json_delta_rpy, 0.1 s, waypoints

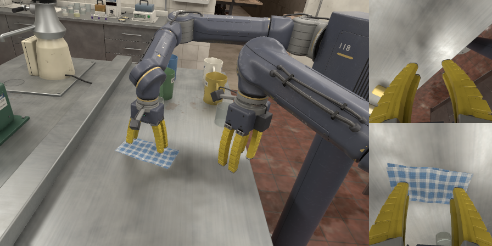R 616 -300 27, 0 0 -100, 60 -80 0, 89. L 520 0 155, 0 0 -100, -97 -23 0, 51. Camera 909 320 542, -49 -70 -53, -84 53 9

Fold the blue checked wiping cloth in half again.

{"right": {"position": {"x": 0.0, "y": 0.0, "z": -3.0}, "rotation": {"roll": 0.2, "pitch": 0.1, "yaw": 0.0}, "grip": 0.80}, "left": {"position": {"x": 0.0, "y": -0.7, "z": 0.1}, "rotation": {"roll": 0.1, "pitch": 0.0, "yaw": -0.2}, "grip": 0.45}}
